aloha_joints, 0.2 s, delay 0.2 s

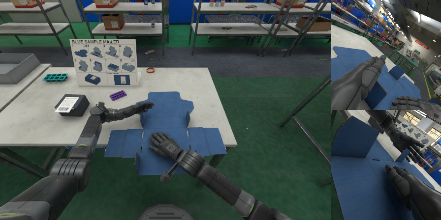R joints 12 21 -49 111 7 -52 20, 379 11 762, 19 14 -97, 77 60 24, 31, tips 56 104 74, 27 145 95, 5 155 98, -18 146 96, -40 123 85. L joints 38 13 -5 46 95 -87 -20, 513 107 867, -48 -84 -26, -85 52 -10, 30, tips 55 -104 74, 27 -143 97, 4 -153 102, -18 -145 98, -40 -124 84. Torso joints 314. Base. Head 0 46. Camera 84 1 1405, 68 0 -74, 0 -100 0
[0.665, 0.221, -0.082, 0.807, 1.657, -1.516, -0.358, 0.31, 0.055, -0.104, 0.074, 0.027, -0.143, 0.097, 0.004, -0.153, 0.102, -0.018, -0.145, 0.098, -0.040, -0.124, 0.084, 0.208, 0.374, -0.862, 1.932, 0.116, -0.903, 0.341, 0.32, 0.056, 0.104, 0.074, 0.027, 0.145, 0.095, 0.005, 0.155, 0.098, -0.018, 0.146, 0.096, -0.040, 0.123, 0.085, 0.314, 0.000, 0.000, 0.000, 0.001, 0.802]

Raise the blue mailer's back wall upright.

[0.664, 0.223, -0.081, 0.810, 1.658, -1.517, -0.356, 0.31, 0.055, -0.104, 0.074, 0.027, -0.143, 0.097, 0.004, -0.152, 0.102, -0.018, -0.144, 0.098, -0.040, -0.124, 0.084, 0.215, 0.368, -0.867, 1.919, 0.128, -0.936, 0.340, 0.16, 0.056, 0.104, 0.074, 0.027, 0.138, 0.102, 0.005, 0.148, 0.107, -0.018, 0.139, 0.104, -0.040, 0.123, 0.085, 0.314, 0.000, 0.000, 0.000, 0.003, 0.801]
